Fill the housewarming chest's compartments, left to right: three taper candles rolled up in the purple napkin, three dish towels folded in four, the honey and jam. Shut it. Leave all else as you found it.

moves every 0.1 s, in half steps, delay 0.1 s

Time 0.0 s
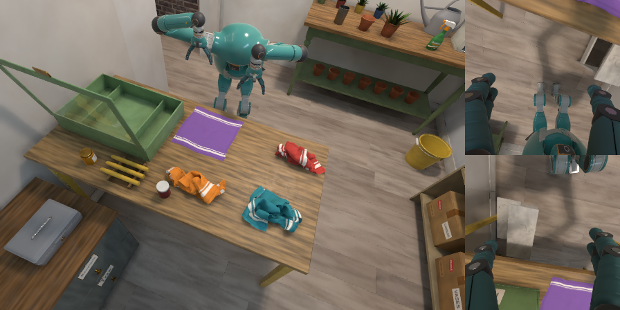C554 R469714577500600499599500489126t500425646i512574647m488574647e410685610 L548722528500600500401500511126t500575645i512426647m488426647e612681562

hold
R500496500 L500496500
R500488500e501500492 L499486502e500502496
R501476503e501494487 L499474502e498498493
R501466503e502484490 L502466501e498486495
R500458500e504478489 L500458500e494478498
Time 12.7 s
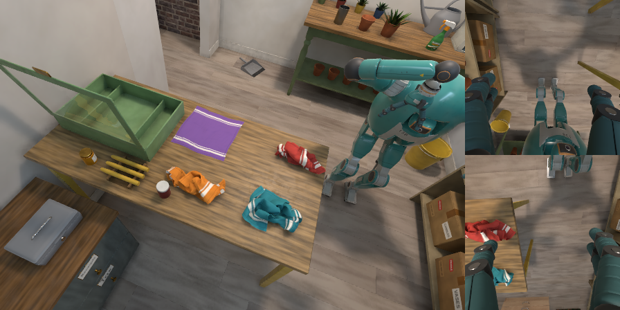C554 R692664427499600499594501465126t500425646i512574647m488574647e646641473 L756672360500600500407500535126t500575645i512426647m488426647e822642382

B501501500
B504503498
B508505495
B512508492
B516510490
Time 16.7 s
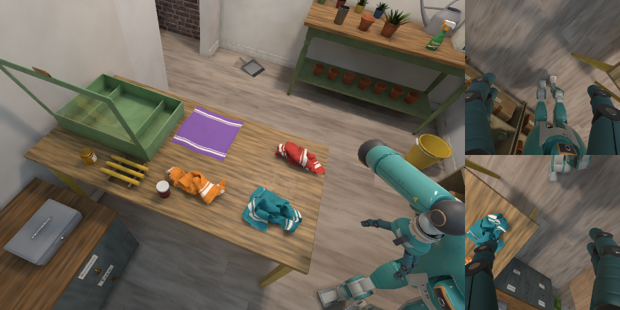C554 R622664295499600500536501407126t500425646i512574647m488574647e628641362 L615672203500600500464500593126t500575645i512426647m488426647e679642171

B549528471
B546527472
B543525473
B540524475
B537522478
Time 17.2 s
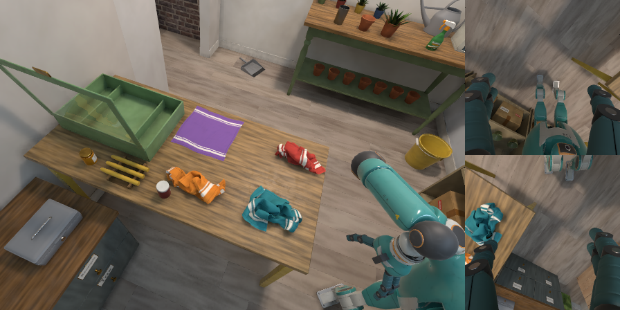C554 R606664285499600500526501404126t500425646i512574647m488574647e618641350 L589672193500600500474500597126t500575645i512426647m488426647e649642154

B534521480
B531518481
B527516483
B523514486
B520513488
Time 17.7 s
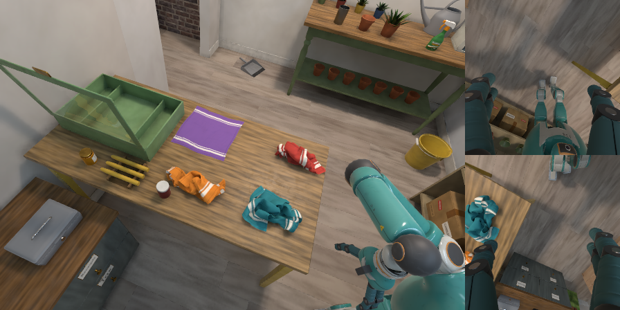C554 R595664278499600501519501402126t500425646i512574647m488574647e611641342 L572672188500600500481500598126t500575645i512426647m488426647e627642144

B517510490
B513508492
B509505494
B505503497
hold
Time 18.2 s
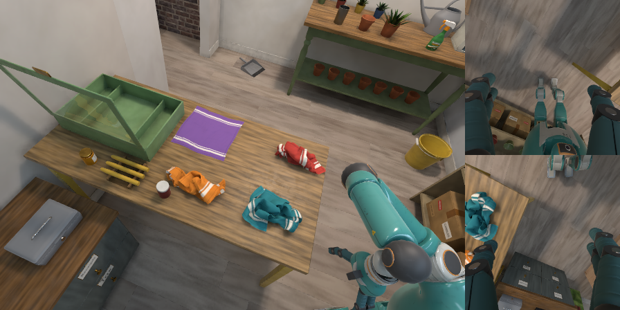C554 R590664276499600501516501401126t500425646i512574647m488574647e608641338 L564672186500600500484500599126t500575645i512426647m488426647e616642140

hold
hold
hold
hold
R510518468498488506500t500506500i500494500m500494500e500490494 L524510483502488501500t500494500i500506500m500506500e521492463
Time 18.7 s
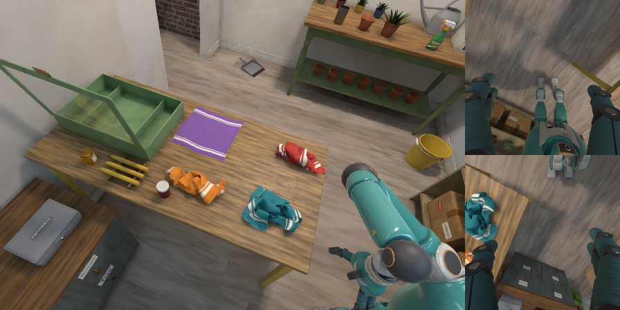C554 R590664276499600501516501401126t500425646i512574647m488574647e608641338 L564672186500600500484500599126t500575645i512426647m488426647e616642140

R521536435496474509500t500512500i500488500m500488500e498476482 L548520465503474503500t500488500i500512500m500512500e545480432
R524544419496468511500t500511500i500489500m500489500e485482471 L560522455503468503500t500488500i500512500m500512500e559482424
R524544421496468511500t500509499i500490499m500490499e475496465 L560524456504468501500t500490500i500511500m500511500e554494431
R522548425496468511500t500507500i500489500m500489500 L556524459504468501500t500493500i500511500m500511500
R522546425494468510500t500506500i500489500m500489500 L556524459504468501500t500495500i500510500m500510500
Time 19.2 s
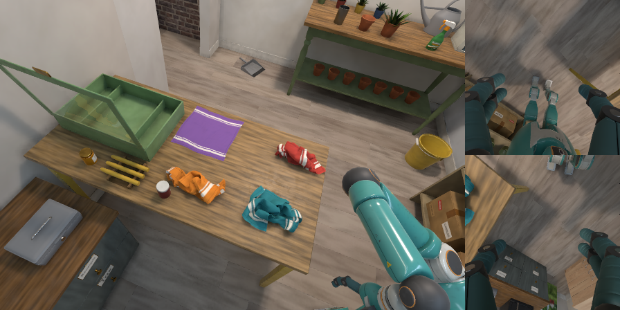C554 R595674258491599497539501408103t500439646i512559647m488559647e604638332 L577678177497600502461497592102t500561646i512441647m488441647e627639125

R523544423493468512500t500506500i500488500m500488500 L558522460504470501500t500495500i500504500m500504500
R523544423493468512500t500507500i500489500m500489500 L559524458504470501500t500494500i500503500m500503500
R522544425496470511500t500507500i500489500m500489500 L556524459504470501500t500497501i500506500m500506500
R522546425496470511500t500508500i500488500m500488500e471506435 L556524459504468501500t500501500i500502500m500502500
R523546423494468510500t500509500i500488500m500488500e471514435 L557524458504468501500t500500499i500501500m500501500
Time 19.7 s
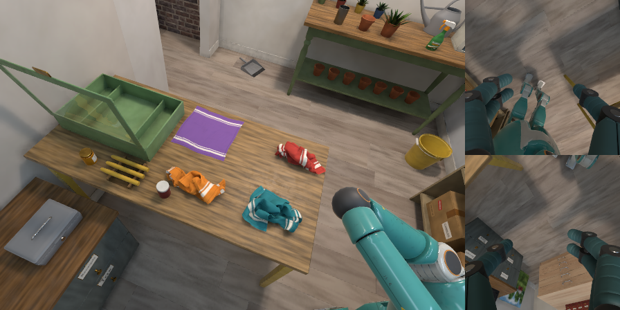C554 R600686238482598489564503423076t500449646i512542647m488542647e595641317 L592684166494600504436493577086t500554646i512451647m488451647e642642110

R523544423494468510500t500509500i500488500m500488500e467528430 L557522458503470503500t500486499i500509500m500509500
R522546425494468510500t500509500i500488500m500488500 L556524459503470503500t500497500i500499500m500499500
R522546427496468511500t500509500i500488500m500488500 L556526459504468501500
R522542425495468513500t500512500i500494500m500494500 L558522460504468501500t500505500
R522546425493470512500t500512500i500495500m500495500 L559522458504470501500
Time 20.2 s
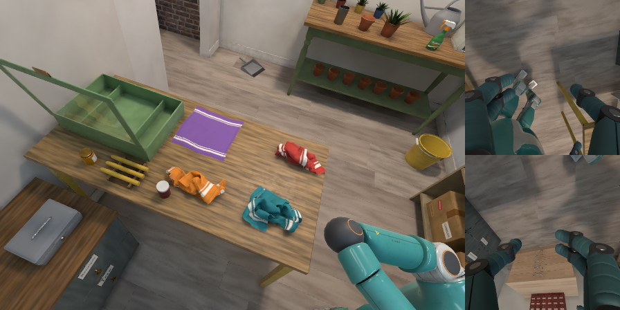C554 R606698217477595478584508446045t500463646i512524647m488524647e587647298 L607690155490599505417489555082t500550646i512451647m488451647e663645100

R520546424494470510500t500513500 L556524459503470503500
R518542430496470511500t500503499i500496499m500496499 L553522462503472503500
R513526456497480507500t500512496i500489497m500489497 L535514477502482501500
R506510485t500504499i500498499m500498499 L512504492
Rt500511497i500494498m500494498
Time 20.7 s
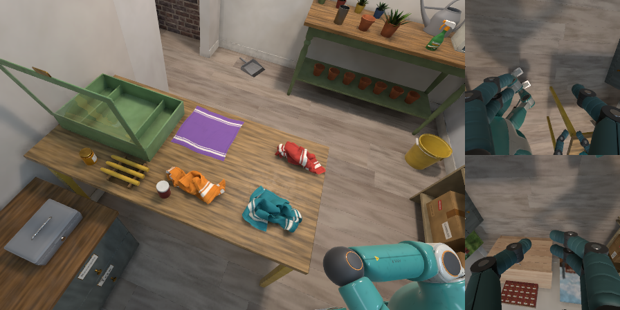C554 R610708200475592470593514466021t500478644i512516645m488516645e585653281 L619695146486599505407486534084t500552646i512450647m488450647e684647096

Rt500499502i500505502m500505502
hold
hold
Ri500502500m500502500 B501500499
B506501496
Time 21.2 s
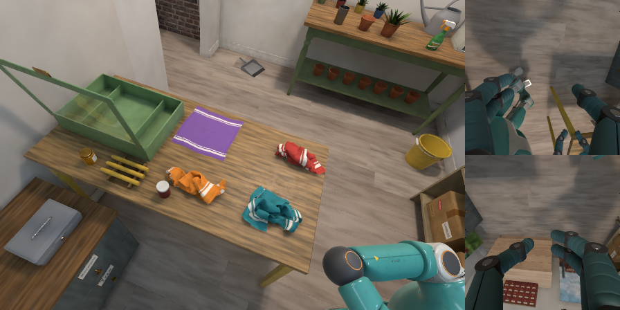C554 R610708201475592470593514466024t500479646i512520647m488520647e585654281 L619695146487599505407486535084t500552646i512450647m488450647e684647096

B513503492
B520505487
B527506483
B534507479
B540507475
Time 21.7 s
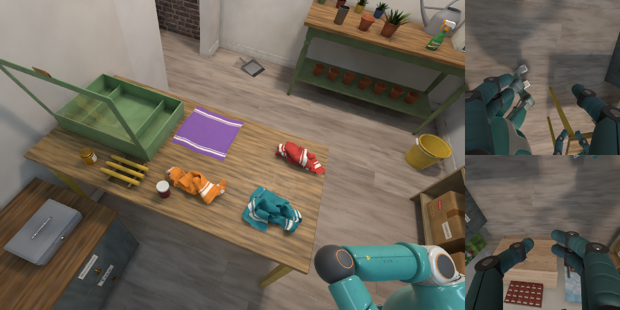C554 R600708201473592471591514462024t500479646i512520646m488520646e580654282 L606695146487599505409486539084t500552646i512450647m488450647e671647093

B545508471
B550510467
R498500499 B556511464
B560511462
B564511460
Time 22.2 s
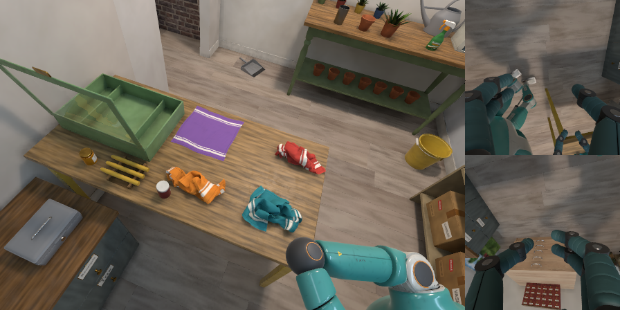C554 R571708203470592474586514451024t500479646i512520646m488520646e561654286 L571695148488599507414486549084t500552646i512450647m488450647e632647088

B566512458
B569513456
B570513455
B572513454
B572512454
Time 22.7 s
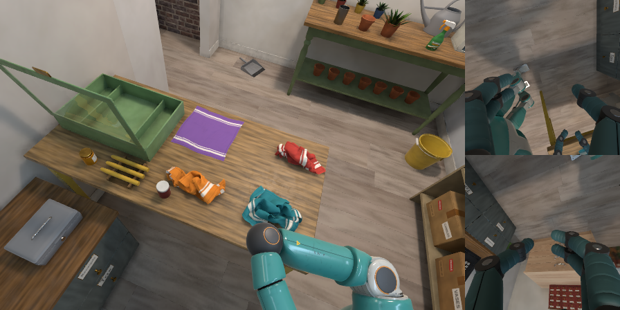C554 R532708212466592479577514438024t500479646i512520646m488520646e537654295 L523695157489599509423486563084t500552646i512450647m488450647e574647089

B572512454
B571512455
B569513456
B566512457
B563512459
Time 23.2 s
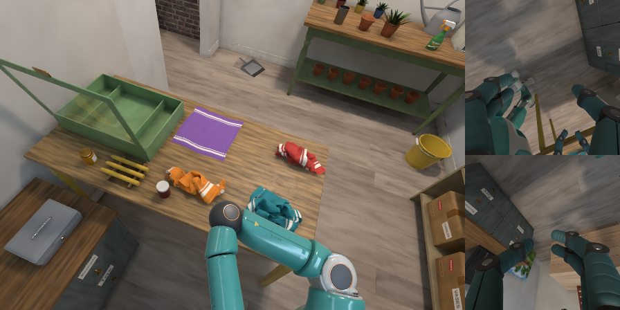C554 R493708228463592485565514426024t500479646i512520646m488520646e512654309 L475695176491599510435486575084t500552646i512450647m488450647e514647099

B560511462
B556511465
B551510467
B546509470
B540508474
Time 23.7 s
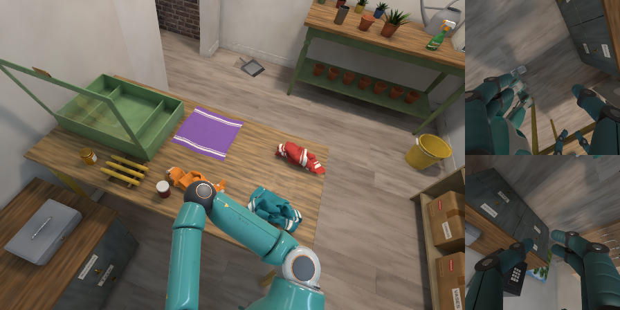C554 R465708245462592490555514418024t500479646i512520646m488520646e494654323 L440695196493599512446486583084t500552646i512450647m488450647e467647116

B534507479
B528505483
B521504486
B514503490
B507502495
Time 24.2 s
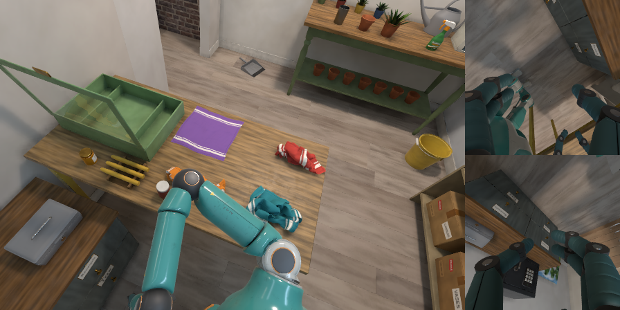C554 R451708256461592493549514414024t500479646i512520646m488520646e485654333 L423695209493599512452486586084t500552646i512450647m488450647e442647127

B504501497
B508502491
B517504481
B527506471
B536508462
